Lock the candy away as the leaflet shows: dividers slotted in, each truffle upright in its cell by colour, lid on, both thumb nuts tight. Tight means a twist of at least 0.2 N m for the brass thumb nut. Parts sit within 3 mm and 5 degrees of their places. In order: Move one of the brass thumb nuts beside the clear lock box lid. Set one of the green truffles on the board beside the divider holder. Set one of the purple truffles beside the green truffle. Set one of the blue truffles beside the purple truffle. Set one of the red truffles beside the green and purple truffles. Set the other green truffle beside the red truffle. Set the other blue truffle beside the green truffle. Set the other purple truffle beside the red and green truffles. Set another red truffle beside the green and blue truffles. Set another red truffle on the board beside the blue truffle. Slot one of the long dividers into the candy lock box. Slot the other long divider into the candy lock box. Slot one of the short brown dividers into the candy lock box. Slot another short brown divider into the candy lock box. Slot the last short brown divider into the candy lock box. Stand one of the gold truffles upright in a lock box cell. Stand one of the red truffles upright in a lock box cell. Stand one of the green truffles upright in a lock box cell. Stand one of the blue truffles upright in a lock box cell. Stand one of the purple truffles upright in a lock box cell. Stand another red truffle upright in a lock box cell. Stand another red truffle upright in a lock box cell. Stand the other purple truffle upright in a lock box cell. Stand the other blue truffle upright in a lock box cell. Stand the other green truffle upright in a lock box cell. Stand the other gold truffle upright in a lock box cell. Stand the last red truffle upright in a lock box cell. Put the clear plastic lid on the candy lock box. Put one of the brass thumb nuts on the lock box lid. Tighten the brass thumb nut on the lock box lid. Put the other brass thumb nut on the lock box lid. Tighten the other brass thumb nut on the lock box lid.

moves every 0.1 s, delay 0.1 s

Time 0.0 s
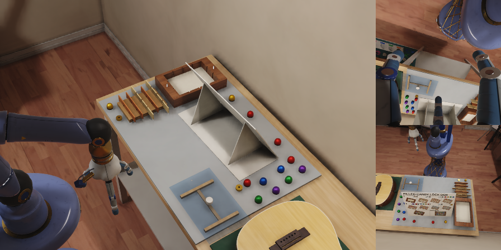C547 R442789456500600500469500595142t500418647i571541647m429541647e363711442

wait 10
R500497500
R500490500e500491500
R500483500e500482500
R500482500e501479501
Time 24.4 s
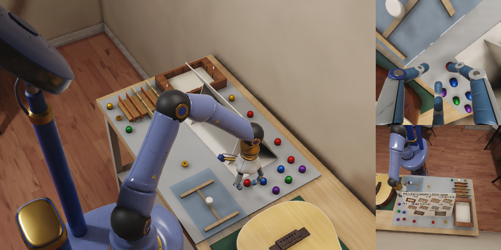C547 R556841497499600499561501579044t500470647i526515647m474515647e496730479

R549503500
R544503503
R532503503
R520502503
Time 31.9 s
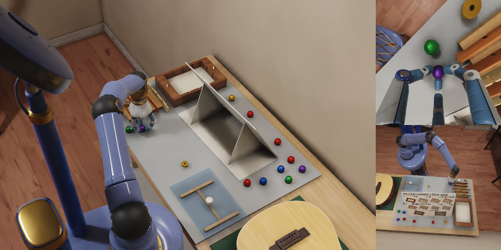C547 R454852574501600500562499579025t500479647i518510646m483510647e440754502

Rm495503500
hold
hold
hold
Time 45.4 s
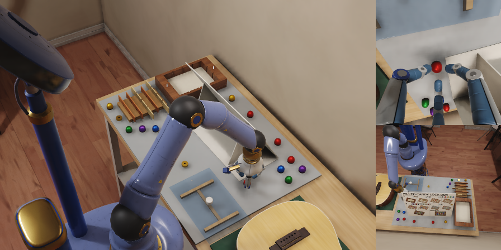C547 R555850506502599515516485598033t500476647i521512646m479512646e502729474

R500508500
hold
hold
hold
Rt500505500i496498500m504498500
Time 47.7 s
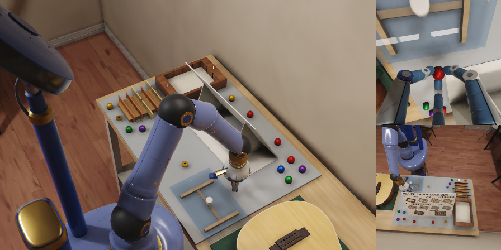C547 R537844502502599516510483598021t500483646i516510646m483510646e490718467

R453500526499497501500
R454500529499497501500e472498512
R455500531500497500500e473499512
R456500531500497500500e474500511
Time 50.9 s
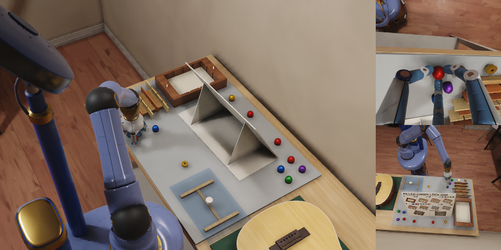C547 R447852561498599516490484598026t500480646i518510647m482511646e440735491

Rt500495500i504502500
Ri503502500
Rt500498500
hold
Rm499500500
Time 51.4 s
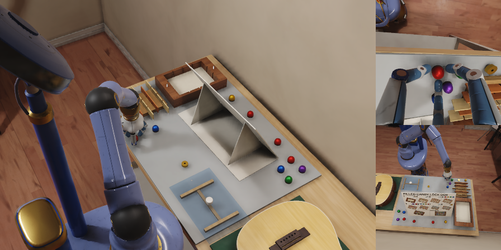C547 R447852561498599516490484598035t500474647i522513647m478513646e440735491

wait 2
R503486498t500496500i504502500m496502500
R508473495e500484487
R520471486t500496500
R532477478499500500500i502501500
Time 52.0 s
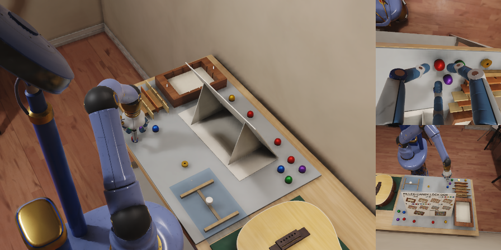C547 R451843558498599516490484598043t500471647i525514647m475515646e441729486

R540487473498500500500
R542495471
R543499470498501499500
R544500470497501499500
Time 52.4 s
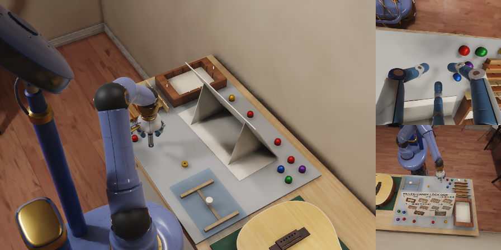C547 R467840547498599515490485598044t500470647i526515647m474515646e449723481

R544500470
R544500470498500500500e521493492
R543500470e519495493
R543500470498501500500
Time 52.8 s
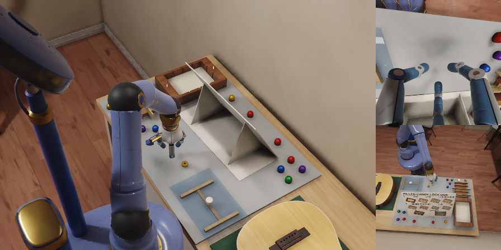C547 R489840532498599512491488599044t500470647i526515647m474515646e461718476

R543500470
R543500471498500499500
R543500470498500499500
R543500470498501499500
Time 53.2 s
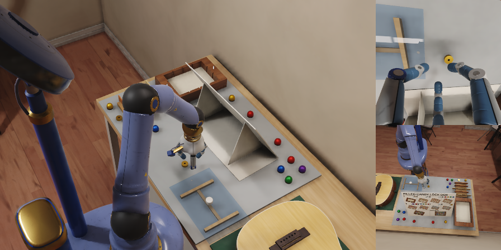C547 R509840519499600510491490599044t500470647i526515647m474515646e472716473

R543500470498501500500
R544500471498500500500
R545500473498500499500
R546500475498501499500e521508501
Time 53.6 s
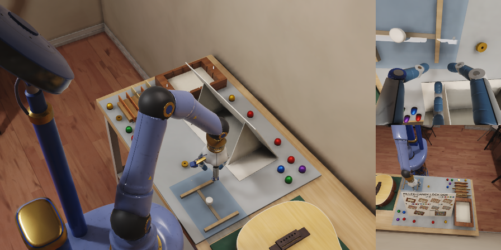C547 R528840506499600507492493599044t500470647i526515647m474515646e483717471

R548501480e523511504
R550501486498500499500
R551501492498500499500
R552502497
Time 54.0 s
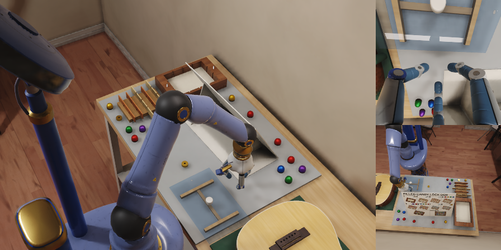C547 R548840500499600505492495600044t500470647i526515647m474515646e491722472

R552503503499501499500
R551503509498501499500
R551502514
R550502516499500499500
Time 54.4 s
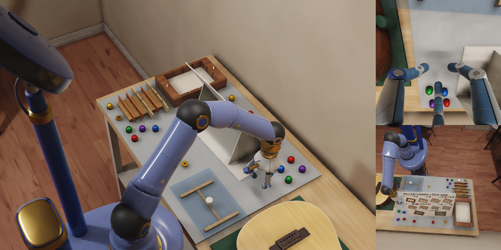C547 R570842502499600502493498600044t500470647i526515647m474515646e505733476

R547503516499501499500
R542503515
R531502511
R520501507500500499500
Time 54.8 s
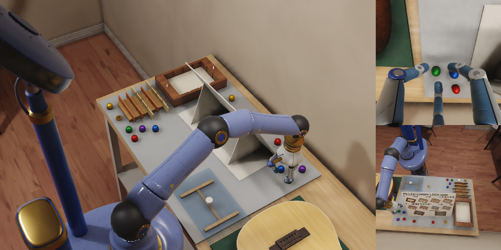C547 R590843509499600500494500600044t500470647i526515647m474515646e518752477

R510500505
hold
hold
hold
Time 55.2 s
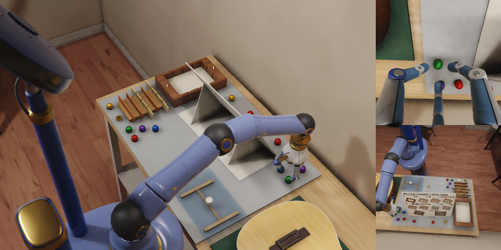C547 R594843510499600500494500600044t500470647i526515647m474515646e523759477

hold
R500511499500500499500t500503500i497499500m502499500
R500522499t500505500i495498500m504498500e499509505
R500522500
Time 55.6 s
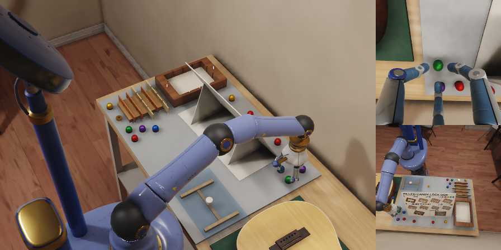C547 R594846510500600500494500600042t500471647i525514647m475514646e523759477

R500516500t500505500i496497500m504498500
R500508499t500505500i496497500m504498500
Rt500505500i496497500m504498500
R500500500t500505500i495497500m504498500
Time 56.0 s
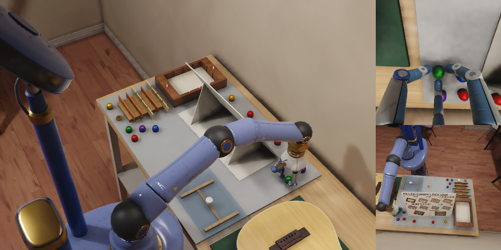C547 R594852510500600500494500600029t500478647i519511647m480512646e523763478

Rt500505500i495497500m504498500
Rt500505500i495497500m504498500
Rt500499500i500500499m504498500
Rt500503499i496498498m503498499
Rt500507497i491495495m507496496
